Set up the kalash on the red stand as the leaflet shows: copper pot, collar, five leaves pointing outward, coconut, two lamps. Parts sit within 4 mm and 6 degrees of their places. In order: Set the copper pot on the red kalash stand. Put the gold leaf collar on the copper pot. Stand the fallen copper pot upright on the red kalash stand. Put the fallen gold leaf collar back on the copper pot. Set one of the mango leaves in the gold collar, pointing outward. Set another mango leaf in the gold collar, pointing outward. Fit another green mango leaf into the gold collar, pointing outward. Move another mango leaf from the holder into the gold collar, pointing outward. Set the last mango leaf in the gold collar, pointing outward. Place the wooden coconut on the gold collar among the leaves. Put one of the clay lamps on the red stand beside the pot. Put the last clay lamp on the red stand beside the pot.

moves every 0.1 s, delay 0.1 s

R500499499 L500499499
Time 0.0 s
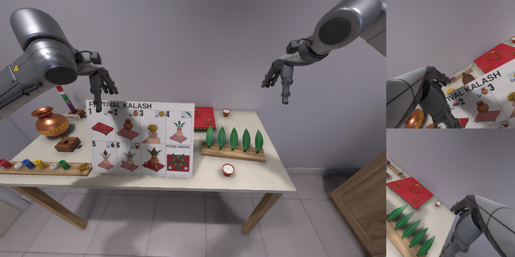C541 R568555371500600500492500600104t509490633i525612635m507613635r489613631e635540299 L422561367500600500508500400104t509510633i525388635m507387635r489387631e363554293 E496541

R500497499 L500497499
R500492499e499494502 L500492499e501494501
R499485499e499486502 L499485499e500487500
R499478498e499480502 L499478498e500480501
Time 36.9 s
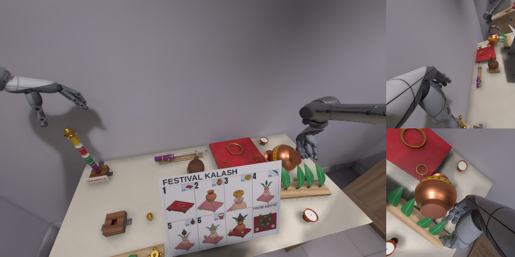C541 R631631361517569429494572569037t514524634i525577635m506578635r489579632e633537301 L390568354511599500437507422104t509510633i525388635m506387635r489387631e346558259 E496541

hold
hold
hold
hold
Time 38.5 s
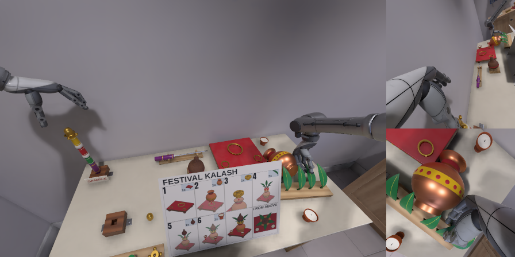C541 R632646352517554417495584554017t516534634i525567635m506566635r489567632e629548307 L390568353511599500437507422104t509510633i525388635m506387635r489387631e346558259 E496541

Rt500504499i500497499m500498500
Rt501508497i500496498m500498499r500495500
Rt501512496i499495498m500498499
Rt501511496m500497498
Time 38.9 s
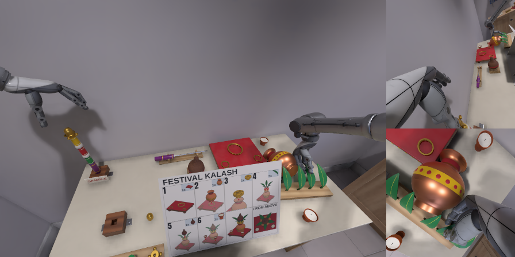C541 R632646352517553417496584554009t516537634i525562634m506564635r489563632e629548308 L390568353511599500437507422104t509510633i525388635m506387635r489387631e346558259 E496541

Rt501511497i499496499m500497499
Rt500510497r500499500
Rt500510497
Rt500510497i500498500m500499500r500498500
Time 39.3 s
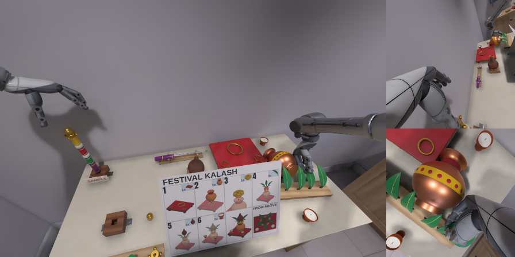C541 R632646352517553417496584554001t517541633i524557633m506560634r489559632e629548308 L390568354511599500437507422104t509510633i525388635m506387635r489387631e346558259 E496541

Rt501510497
R499498500t501511497m500499500
R500487498502499501500t501511496i500498499m500499500
R499473498503498501500t501511496i500497499m500498500r499499500
R491461499503494501500t500508497i499493497m500497499
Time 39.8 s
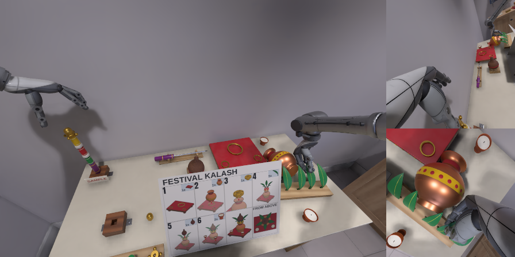C541 R632642351518555418494583555000t518544632i524559634m506560634r489557632e630546306 L390569354511599500437507422104t509510633i525388635m506387635r489387631e346558259 E496541

R479457501502488501500t500507498m500496499r500499500
R466457505501481500500t500507498e496476501
R455459508500475500500t500508498i499494498
R450459509499472500500t500509497r500499500
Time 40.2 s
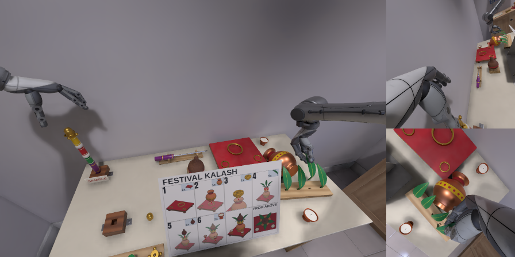C541 R621625353535558426482581555000t517543633i524558634m506559634r489556632e632535302 L390568354510599500437507422104t509510633i525388635m506387635r489387631e346558259 E496541

R450459509499472500500t500509497i499494498
R451459508499472500500t500509497i499493498
R452460507499472500500t500509497e481483517
R452461508499473500500t500509497m500496498r500499500e479483518
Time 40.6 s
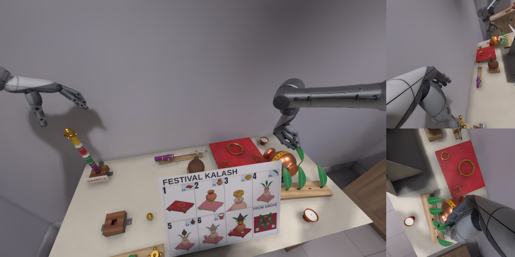C541 R601607358563558448461582542000t517543633i524558634m507559635r489555632e627527306 L390568353511599500437507422104t509510633i525388635m506387635r489387631e346558259 E496541

R451462509499472501500t500510497i499493497e476483519
R449466510499470500500t500510497
R447471511500469500500t501510497i499493497
R446479513500467500500t501510496
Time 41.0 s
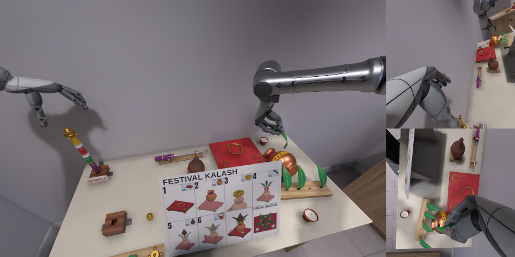C541 R580592364580557480446582521000t517543634i524557634m507559634r489555632e618520313 L390568353511599500437507422104t509510633i525388635m506387635r489387631e347558259 E496541

R447485516500466500500t501510496
R447491518500465500500t501510496
R448496518500465500500e467500521
R451499518500466500500e469501518
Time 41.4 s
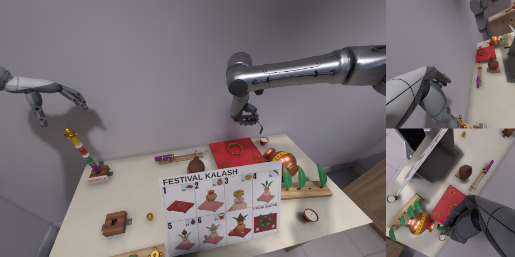C541 R556586373579557522443582491000t517543633i525557634m507559634r489555632e605518323 L390568353511599500437507422104t509510633i525388635m506387635r489387631e347558259 E496541

R457502517500470501500
R472510511500480501500
R488516504500490501500
R498512501
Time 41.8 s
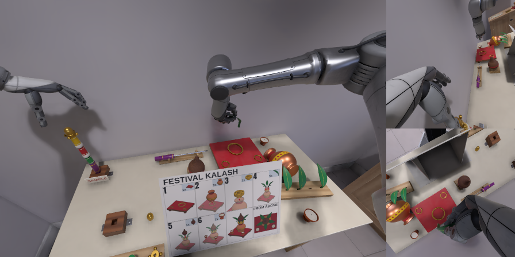C541 R540589380566557549451582471000t517543633i525557634m507559634r489555632e595519329 L390568353511599500437507422104t509510633i525388635m506387635r489387631e347558259 E496541

R501504499500499500500
R501500499
hold
hold
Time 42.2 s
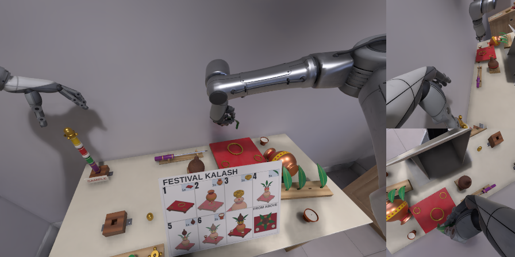C541 R539591381565557550451582470000t517543633i525557634m507559634r489555632e593521330 L390568353511599500437507422104t509510633i525388635m506387635r489387631e347558259 E496541

hold
R503499499t501510497i498492497
hold
R502499499
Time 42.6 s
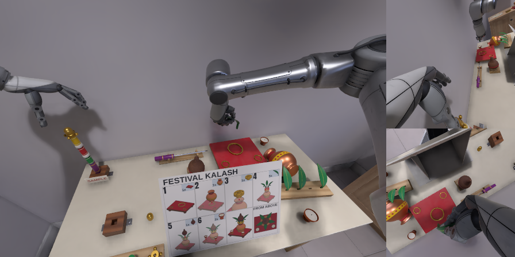C541 R539591381565557550451582470000t517543633i524557634m507559634r489555632e594521330 L390568353511599500437507422104t509510633i525388635m506387635r489387631e347558259 E496541

hold
hold
E492503
E469512
E436524
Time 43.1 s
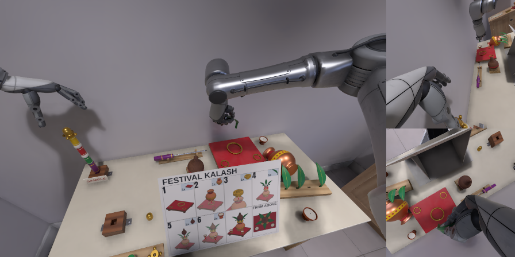C541 R537591381564557551452582469000t517543634i524557634m507559634r489555632e592521331 L388568352511599500439507421104t509510633i525388635m506387635r489387631e346557256 E495541

E404536
E383544
E378546
E390542
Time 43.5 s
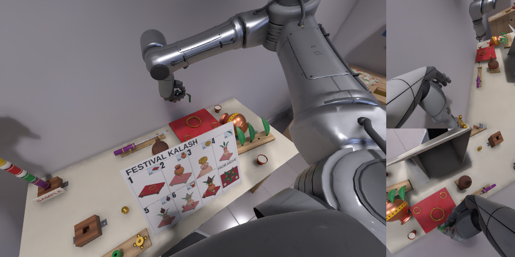C550 R475588387539557572468582452000t517543634i524557634m507559634r489555632e546519362 L349565301510599505474507404104t509510633i525388635m506387635r489387631e348555197 E472550

E418531
hold
hold
hold
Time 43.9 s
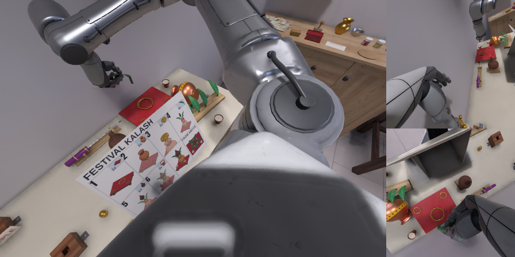C557 R425586373513557581485582444000t517543634i524557634m507559634r489555632e500517373 L335563250508599508508507401104t509510633i525388635m506387635r489387631e369553152 E452557

hold
hold
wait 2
R510491506499500501500
R521482513497501500500
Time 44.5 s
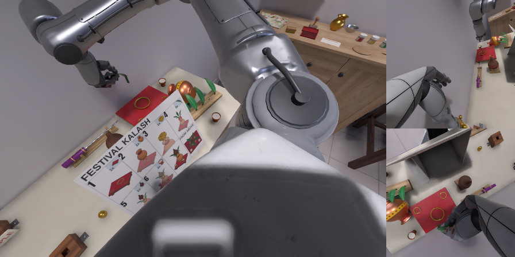C557 R423586372511557581486582444000t517543634i524557634m507559634r489555632e498517373 L335563248507599508509507401104t509510633i525388635m506387635r489387631e370553150 E451557

R532473520496502500500
R538468525495502500500
R542464528494502499500e544484503
R543464529494503499500e544483500
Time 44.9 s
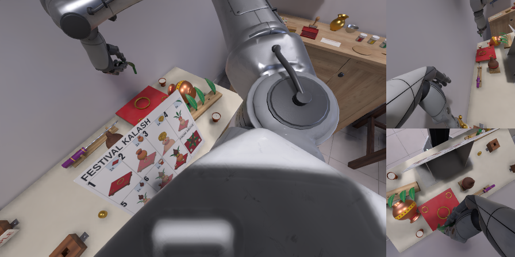C557 R435576379512562578485579440000t517543634i524557634m507559634r489555632e513512376 L335563248507599508509507401104t509510633i525388635m506387635r489387631e370553150 E451557

R542464529495503499500
R543466530495503499500
R545468532494503499500t502509497i499491496m499497499
R546471534494503499500
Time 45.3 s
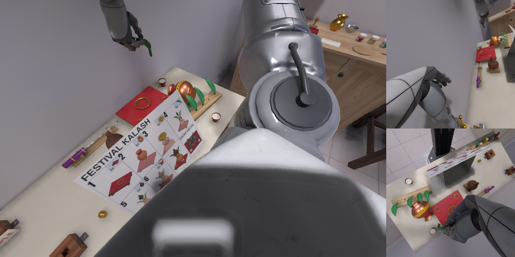C557 R453562392515568572483573434000t517543634i524557634m507559634r489555632e533506375 L335564248507599508509507401104t509510633i525388635m506387635r489387631e370553150 E451557

R547475535494503499500
R547479536494503499500e528498494
R547483538495503499500e523499494
R547485538495502499500e520501495
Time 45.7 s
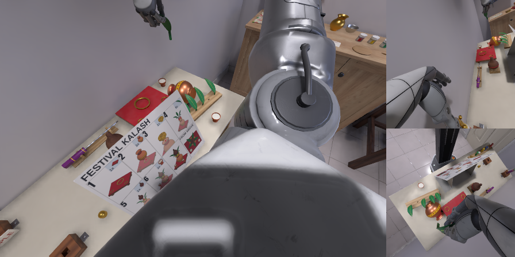C558 R472551407518574564481567428000t517543634i525556634m506559635r489555632e548505373 L335564248507599508509507401104t509510633i525388635m506387635r489387631e370553150 E451557

R546487537495502499500
R544488536495503499500
R535491529496502499500
R525493520498501499500
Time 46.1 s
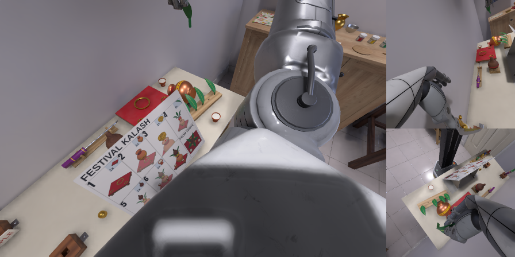C558 R491546423520579557479561423000t517543634i525556634m506559635r489555632e556505371 L335563248507599508509507401104t509510633i525388635m506387635r489387631e370553150 E451557

R513496509
hold
hold
hold
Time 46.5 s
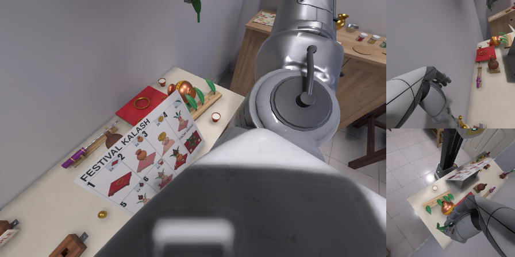C558 R498544428521581555479559422000t517543634i525556634m506559635r489555632e557506371 L335563248507599508509507401104t509510633i525388635m506387635r489387631e370553150 E451557

hold
hold
hold
R500499498
hold
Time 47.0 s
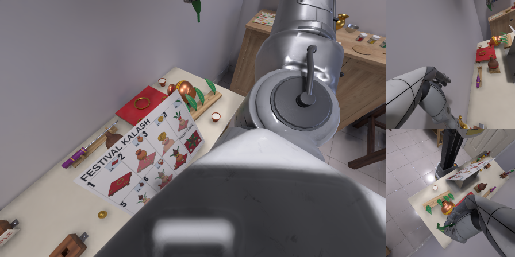C558 R498544428521580556479559422000t517543634i525556634m506559635r489555632e557506371 L335563248507599508509507401104t509510633i525388635m506387635r489387631e370553150 E451557

hold
hold
L500489493500502500500
L499477485499505499500
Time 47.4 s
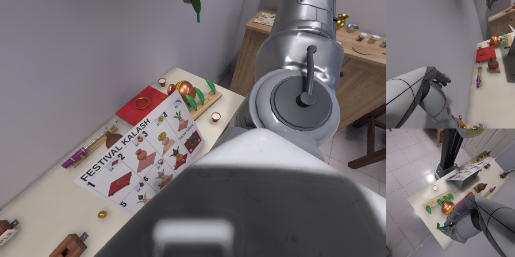C558 R498544428521580556479559422000t517543634i525556634m506559635r489555632e557506371 L335563248508599507509507401104t509510633i525388635m506387635r489387631e370553150 E451557

L498466479499508497500
L498461476499509497500
L499465479499508497500
L499474484499506498500
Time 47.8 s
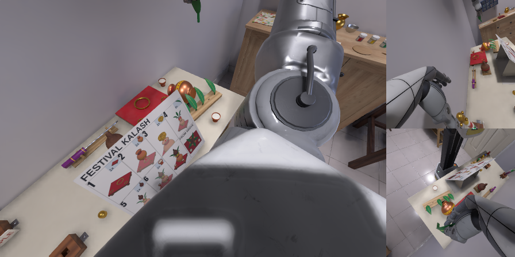C558 R498544428521580556479559422000t517543634i525556634m506559635r489555632e557506371 L334549239511599506498506400104t509510633i525388635m506387635r489387631e369546151 E451557

L500486491
hold
hold
L501499499500501500500
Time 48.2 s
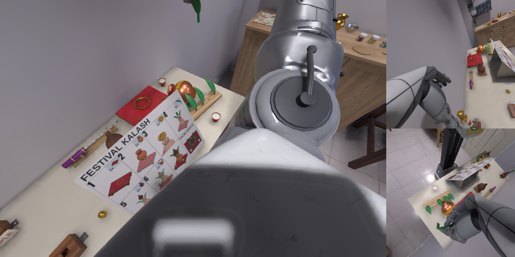C558 R498544428521580556479559422000t517543634i525556634m506559635r489555632e557506371 L334544236513599504494505400104t509510633i525388635m506387635r489387631e368543152 E451557

hold
hold
hold
B500496500
B499490499
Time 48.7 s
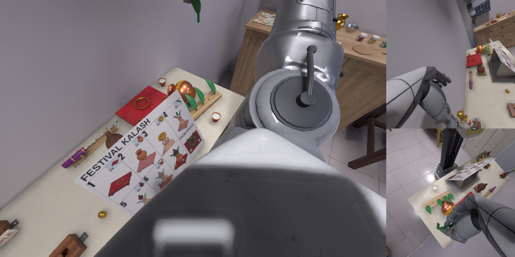C558 R498544428521580556479559422000t517543634i525556634m506559635r489555632e557506371 L334544236513599504493505400104t509510633i525388635m506387635r489387631e368543152 E451557

L502499501 B498483498
B498476497
B498468496
B497462496
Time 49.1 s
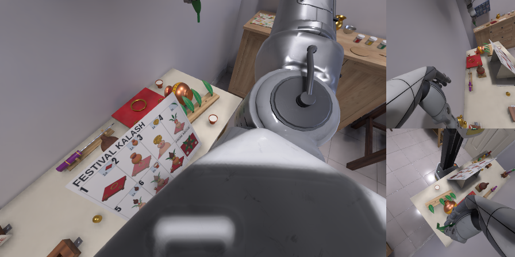C557 R498544428521580556479560423000t517543634i525556634m506559635r489555632e558506372 L334544236513599504493505400104t509510633i525388635m506387635r489387631e369543153 E451557

B496456495
B495450494
B495444494
B494441494
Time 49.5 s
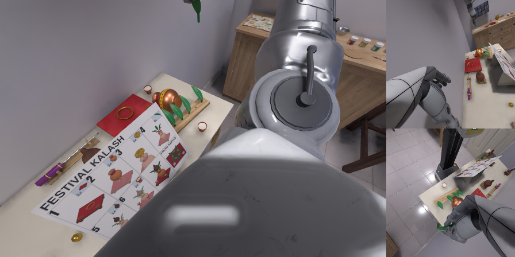C557 R498544428521580556479560423000t517543634i525556634m506559635r489555632e558506371 L334544236513599504493505400104t509510633i525388635m506387635r489387631e369543153 E451557

R502501501 B494437493
B494433492
B494431492
B493430492
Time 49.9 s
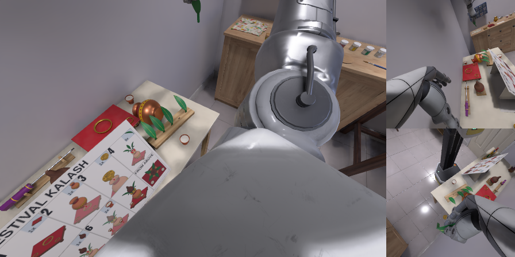C557 R498544428521580556479560423000t517543634i525556634m506559635r489555632e557506371 L334544236513599504493505400104t509510633i525388635m506387635r489387631e369543153 E451557

B493428492
B493428492
B494429492
B494429492
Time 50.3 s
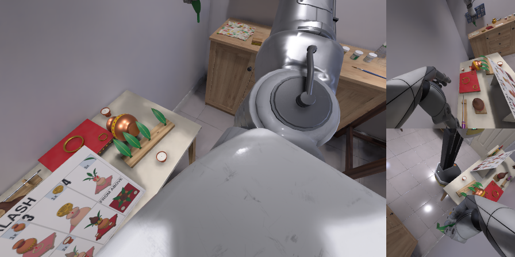C558 R498544428521580556479559422000t517543634i525556634m506559635r489555632e557506371 L334544236513599504493505400104t509510633i525388635m506387635r489387631e368543152 E451557

B494432492
B494435492
B494438493
B494441493
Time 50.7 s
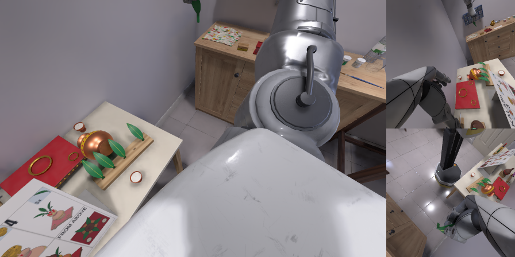C558 R498544428521580556479559422000t517543634i525556634m506559635r489555632e557506371 L334544236513599504493505400104t509510633i525388635m506387635r489387631e368543152 E451557

B495447494
B496453495
B496458495
B497464496
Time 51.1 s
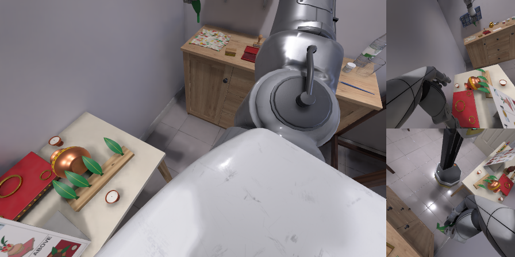C558 R498544428521580556479559422000t517543634i525556634m506559635r489555632e556506370 L333544236512599504493505400104t509510633i525388635m506387635r489387631e367543152 E451557

B497471497
B498478497
Rm500496498 B499485498
B500493499
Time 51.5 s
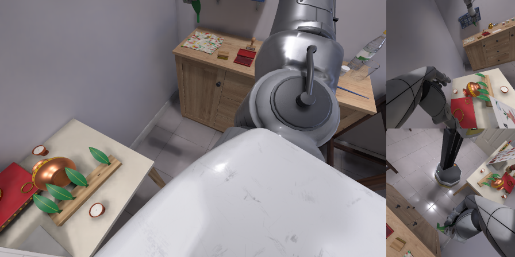C558 R497544428521580556479559422000t517543634i525556634m506559635r489555632e556506370 L333544236513599504493505400104t509510633i525388635m506387635r489387631e368543152 E451557

hold
hold
hold
hold
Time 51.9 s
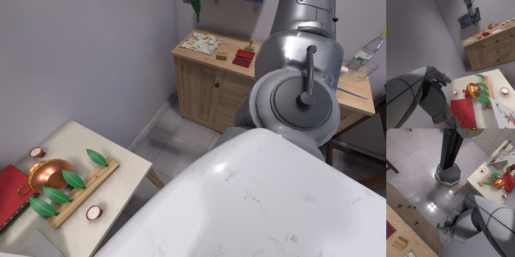C558 R497544428521580556479559422000t517543634i525556634m506559634r489555632e557506371 L333544236513599504493505400104t509510633i525388635m506387635r489387631e368543152 E451557

hold
hold
hold
hold
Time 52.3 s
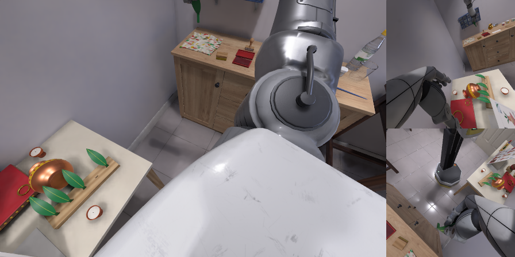C558 R498544428521580556479559422000t517543634i525556634m506559634r489555632e557506371 L334544236513599504493505400104t509510633i525388635m506387635r489387631e368543152 E451557

E502500
E516496
E540489
E571481
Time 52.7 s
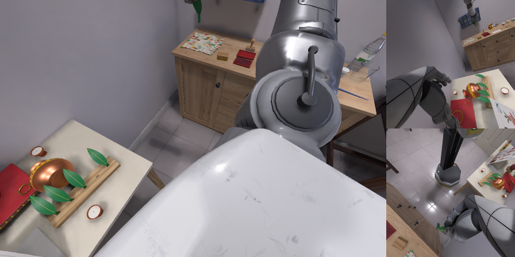C557 R501544428522580555478559423000t517543634i525556634m506559634r489555632e559506370 L334544238513599504492505400104t509510633i525388635m506387635r489387631e367543154 E452557

E602473
E628466
E647460
E658457
